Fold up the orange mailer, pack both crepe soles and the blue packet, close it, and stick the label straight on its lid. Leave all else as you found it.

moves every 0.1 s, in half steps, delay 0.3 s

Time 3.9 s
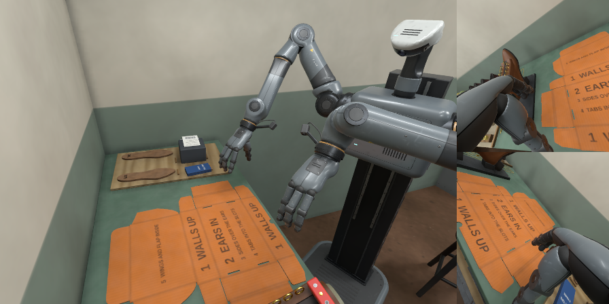C529 R514632460501600500429501430096t517487622i529606624m506607625r482607621e574525528 L546607369501600500572499570096t517513622i529394623m506393625r482393621e645566348

hold
R500496500 L500496500
R500488500e500488500 L500488500e500488500
R500476500e497476501 L500476500e500474500
R502464501e497464501 L502464501e500464500
R502456501e503456499 L502456501e500458500
R500446500e509450496 L502448501e500454500
R501448498e509452496 L500448500e500454500
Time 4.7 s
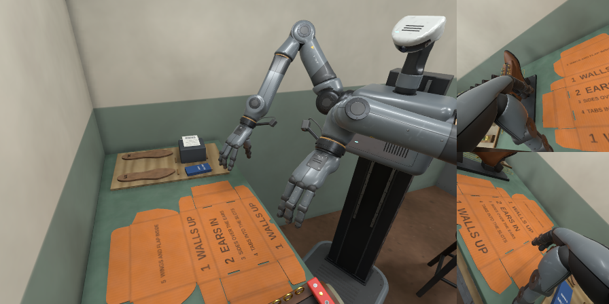C529 R514628460501600500429501430096t517487622i529606624m506607625r482607621e575522528 L546603369501600500572499570096t517513622i529394623m506393625r482393621e645564349

R501456498e503458499 L501454498e500458500
R500464500e497462501 L500464500e500462500
R499462502e497462501 L500464500e500462500
R499460502e500460500 L499460502e500460500
R500462500e499462502 L500462500e500460500
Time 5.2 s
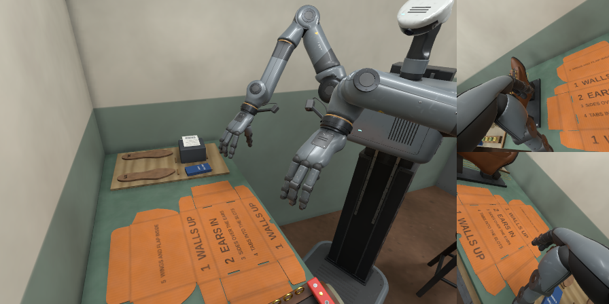C529 R514615459501600500429501430096t517487622i529606624m506607625r482607621e576510527 L546590369501600500572499570096t517513622i529394623m506393625r482393621e645551349

R503462499e500462500 L500462500e500460500
R503460499e501460498 L501460498e500462500
R500460500e500460500 L500460500e500462500
R500462500e497462501 L500462500e500462500
R500462500e497462501 L500462500e500460500
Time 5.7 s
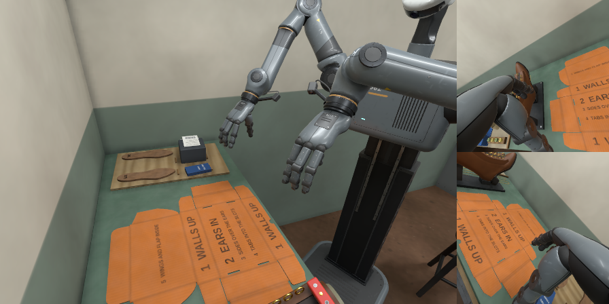C529 R514604460501600500429501430096t517487622i529606624m506607625r482607621e576499527 L546579369501600500572499570096t517513622i529394623m506393625r482393621e645541349

R499460502e499460502 L502462501e500460500
R500458500e499460502 L502460501e500458500
R501462498e495462502 L500462500e500460500
R500474500e488470505 L500472500e500466500
R500486500e493484505 L500486500e501480498
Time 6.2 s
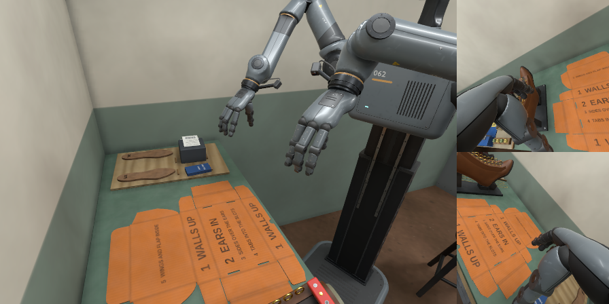C529 R514593460501600500429501430096t517487622i529606624m506607625r482607621e576488527 L546568370501600500572499570096t517513622i529394623m506393625r482393621e645530349

Re499494502
hold
hold
hold
hold
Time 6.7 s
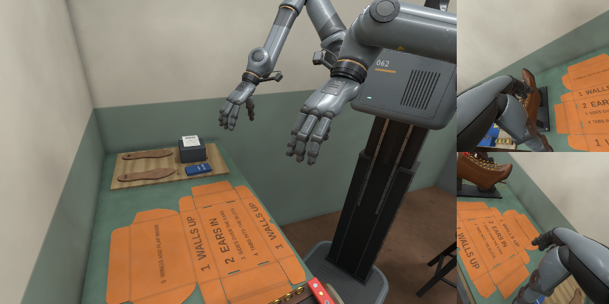C529 R514589460501600500429501430096t517487622i529606623m506607625r482607621e574481528 L546564370501600500572499570096t517513622i529394623m506393625r482393621e645523348

B500500497
B502500486
B504500470
R498500504 L496500503 B506500453
B507500441
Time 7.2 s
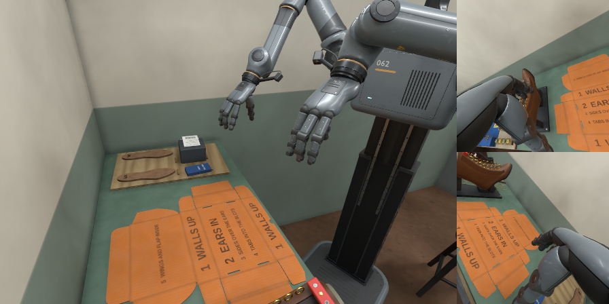C529 R514588460501600500428501430096t517487622i529606623m506607625r482607621e574481528 L545563370501600500572499569096t517513622i529394623m506393625r482393621e645523348

R496502507 B508499434
L499498506 B508499431
L501498503 B508499432
B508499436
B507500445
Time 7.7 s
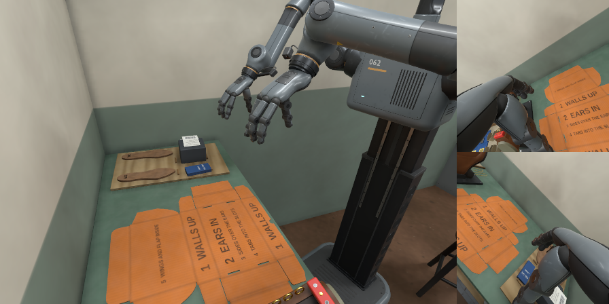C529 R513589491501600500414501448096t517487622i529606623m506607625r482607621e588482543 L523563396501600500586499551096t517513622i529394623m506393625r482393621e614523352

R502498496 B506500458
B504500473
L503498495 B501500488
R500498496 L504498493
hold
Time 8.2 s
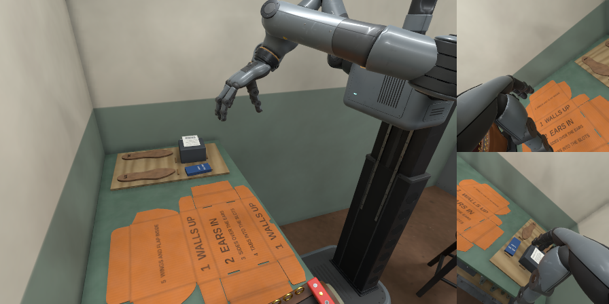C529 R517588515501600500406501465096t517487622i529606623m506607625r482607621e601481553 L509563420501600500594499534096t517513622i529394623m506393625r482393621e591522360

hold
hold
hold
hold
hold
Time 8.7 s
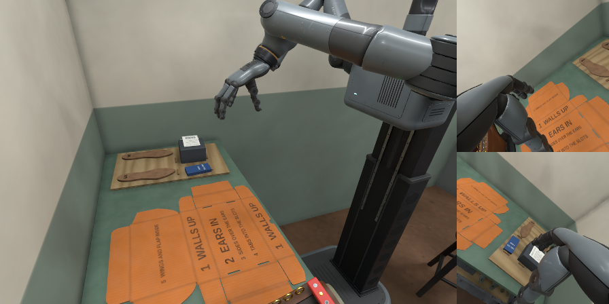C529 R518588515501600500406501466096t517487622i529606623m506607625r482607621e601481553 L510563420501600500594499534096t517513622i529394623m506393625r482393621e591522360

hold
Rt500496499i501507497m500508499r499507498
Rt499486494i501505498m500513497r499512495
Rt498483492i501505498m500513496r499512495
Ri501505497m500513495r499512494
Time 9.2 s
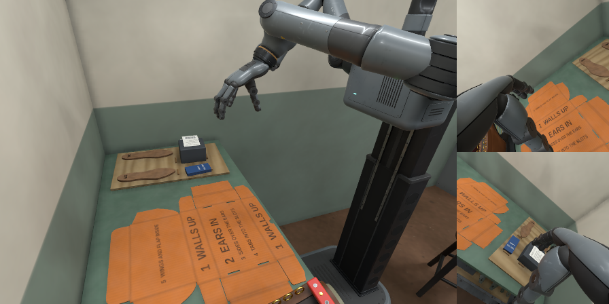C529 R518588515501600500406501466096t517487622i529606623m506607625r482607621e601481553 L509563420501600500594499534096t517513622i529394623m506393625r482393621e591522360

Rt499492495i501505497m500512494r499512493
Ri501505497m500512494r499511493
Rm500512493r499511492
Rm500511493r499511492
Ri501505497m500509494r499509493
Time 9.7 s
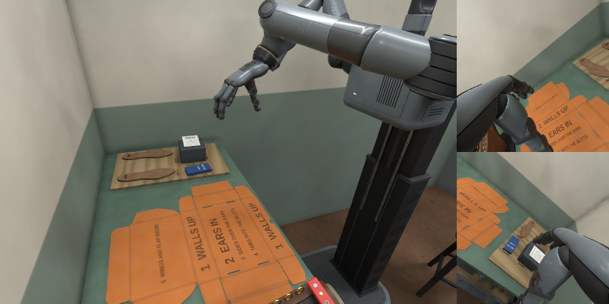C529 R518588515501600500406501466096t515471614i530612621m506629617r480628611e601481553 L509563420501600500594499534096t517513622i529394623m506393625r482393621e591522360

Rm500506496r499507494
Ri501505497m500504497
Ri501505497m500503498
Rm500503498
R497500501i501505497
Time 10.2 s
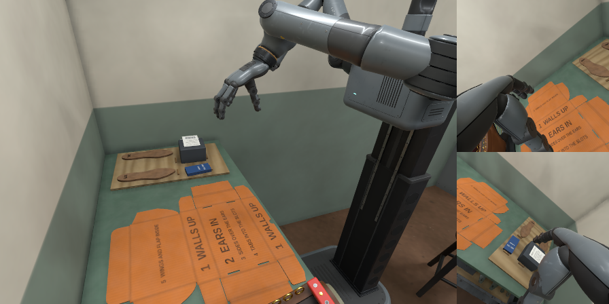C529 R518588515501600500406501466096t515470613i530613620m506642609r479640602e601481553 L509563420501600500594499534096t517513622i529394623m506393625r482393621e591522360

R492500503499502502500m500502499
R482502504497502505500i501505497m500502499
R473502509498504508500m500502499
R464504513498506508500i501505497m500502498
R457508514497508510500m500503498
R452512516497510510500i501505497e481550542
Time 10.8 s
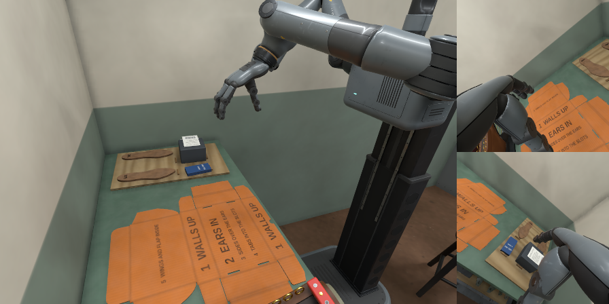C529 R515589516498600499406498467096t515470613i530615619m506646606r478641601e600483555 L509563420501600500594499534096t517513622i529394623m506393625r482393621e591522360

R448518519497512510500i501505497e479560546
R447526521497512510500m500502498e475566541
R445534520497514510500i501505497m500503497e470574538
R445542517497516505500i501505497e467584535
R447554512499516502500
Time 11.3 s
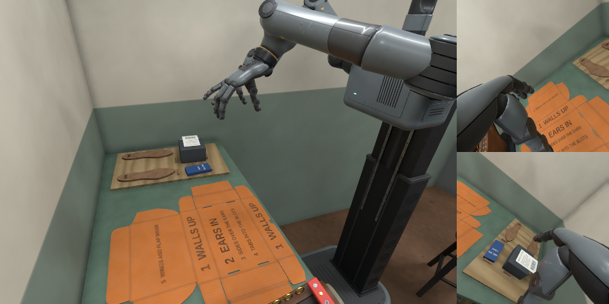C529 R502592520490599497404489476096t515470613i530617618m506650604r478641601e595494564 L509563420501600500594499534096t517513622i529394623m506393625r482393621e591522360

R453566505500516500500i501505497
R459576497502516496500i501505497
R469584487504514493500i501505497e455602500
R476590472505510489500i501505497
R481590457506506487500i501505496
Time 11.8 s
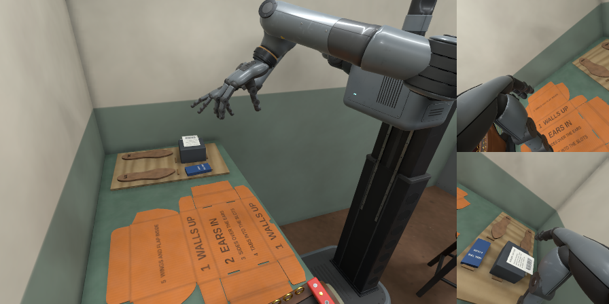C529 R487607524487599497401487490096t515470613i531622616m506653601r478641601e585518572 L509563420501600500594499534096t517513622i529394623m506393625r482393621e591523360

R486584439509502487500
R488572420513494488500i501504496
R491560406514488489500i501506495
R497550398516486490500i501507494
R503542396516484490500i501508493
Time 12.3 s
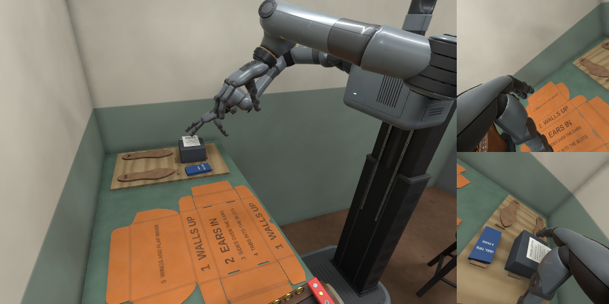C529 R482633510500600506400500494096t515470613i532629610m506653601r478641601e570550565 L509563420501600500594499534096t517513622i529394623m506393625r482393621e591522360

R506532398516482490500i501506494
R509524402515482492500
R513518408514482494500
R515512420514484494500i500501499
R514506431512486495500
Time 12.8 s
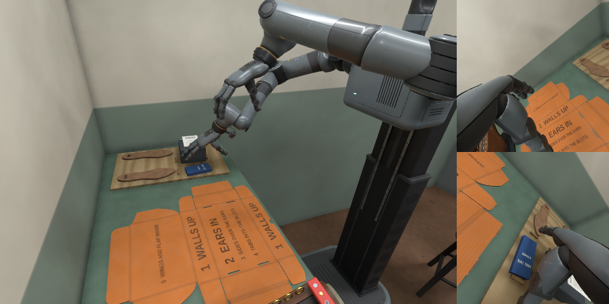C529 R482643485507598520402511481096t515470613i533639602m506653601r478641601e559563550 L509563420501600500594499534096t517513622i529394623m506393625r482393621e591522360

R513502444508488497500
R511502456507490499500
R508500470505492498500
R504500487
R502500496e504508497
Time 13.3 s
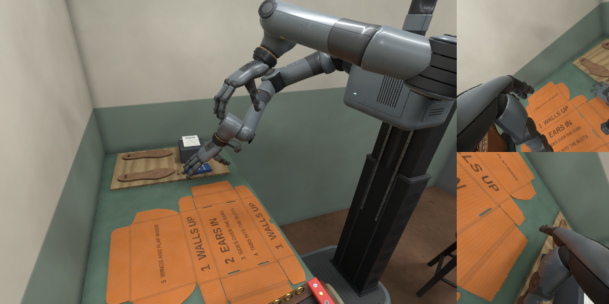C529 R486645465507594533407518469096t515470613i533640600m506653601r478641601e552569532 L509563420501600500594499534096t517513622i529394623m506393625r482393621e591522360

hold
hold
hold
Lt499507497i501493497m500489497r499488495
Lt498515493i501495498m500487497
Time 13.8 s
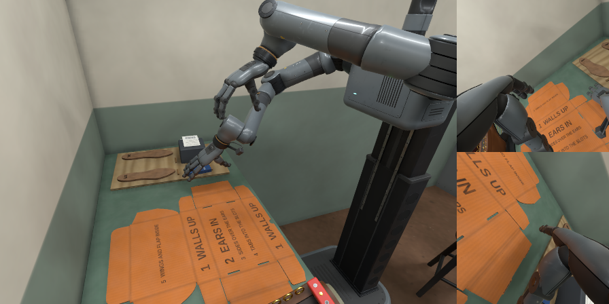C529 R487645463507594533407519467096t515470613i533640600m506653601r478641601e552570530 L509563420501600500594499534096t517513622i529394623m506393625r482393621e591522360

Lt498517492i501495498m500487496r499488495
Li501495498m500487495r499488494
Li501495497m500488494r499488493
Li501495497m500488494r499489493
Li501495497m500488493r499489492
Lm500490494r499490491
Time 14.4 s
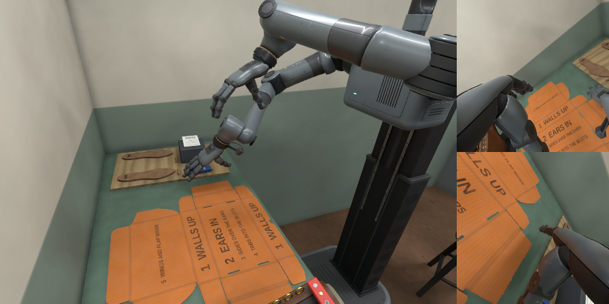C529 R487645463507594533407519467096t515470613i533640600m506653601r478641601e552570530 L509563420501600500594499534096t516524617i530388621m506378620r481379615e591522360

Lm500492495r499491492
Li501495497m500494496
Lm500495497
Li501495497
Lm500497498
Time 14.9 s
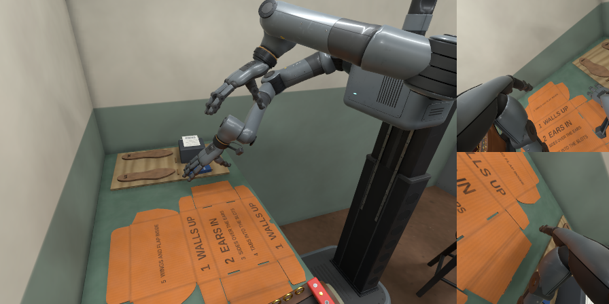C529 R487645463507594533407519467096t515470613i533640600m506653601r478641601e552570530 L509563420501600500594499534096t515525617i530386620m506360611r479361602e591522360

L501500503502500501500i501495497m500497498
L500504509506500501500m500497498
L500508518513502500500i501495497m500497498
L499510529520502501500m500497498
L499510538528500503500i501495497m500497498e503514495
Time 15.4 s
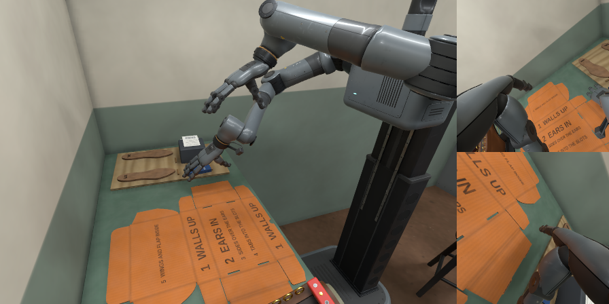C529 R487645463507594533407519467096t515470613i533640600m506653601r478641601e552570530 L509564421500600502594499534096t515526616i530385619m506353606r478358600e591523360

L500510549535500502500i501495497m500497497e503516495
L501508556541500503500m500497497e504522493
L502504564550498503500i501495497e504530491
L503496566558496500500i501495497e508538488
L504486569564494498500e508542488
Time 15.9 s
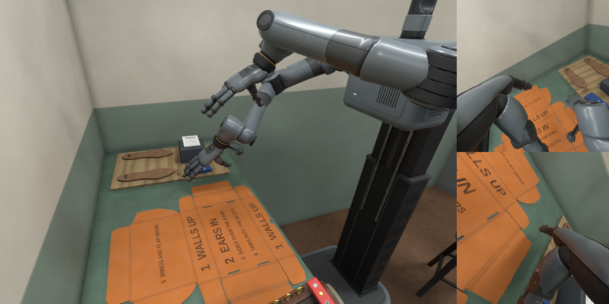C529 R487645463507594533407519467096t515470613i533640600m506653601r478641601e552570530 L509566432499597526594492532096t515526616i530382618m506349603r478358600e591526359

R500500500 L504474569571492497500i501495497e510544489
L502462564579488495500i501495496e513544488
L501448552585484491500e514548489
L497434537591482488500i501495496e516552490
L492424516598478484500e521554488
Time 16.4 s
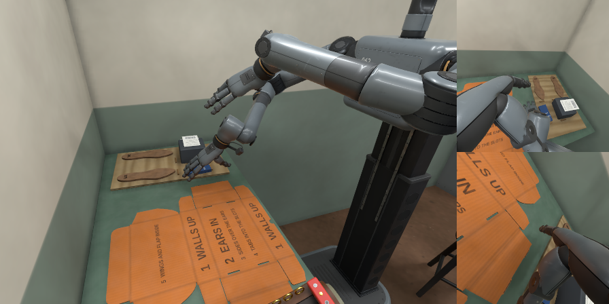C529 R487645463507594533407519467096t515470613i533640600m506653601r478641601e552570530 L509559454496559580592470527096t515527616i531376614m506347601r478358600e593539356

L491418496604478471500e523552489
L498428486595484458500i501495496e520540492
L505450485577494449500e514526494
L506462487567502446500i501495496e513516493
L502468483564502445500e509512496
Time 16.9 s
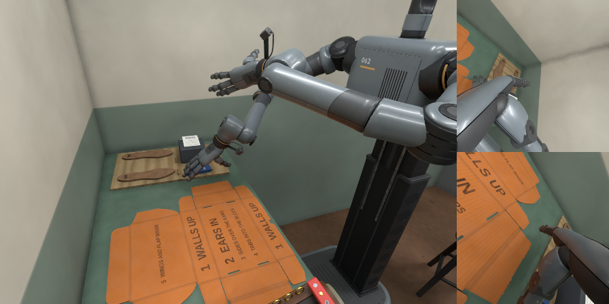C529 R487645463507594533407519467096t515470613i533640600m506653601r478641601e552570530 L508537458481478596576435500096t515527615i531374613m506347601r478359600e598551354

L487466469567498442500i501495496e512514495
L460454433585484437500e514518494
L429448382603464433500i501496496
L415464343613450427500i501496496
L423498327615446426500i501496496
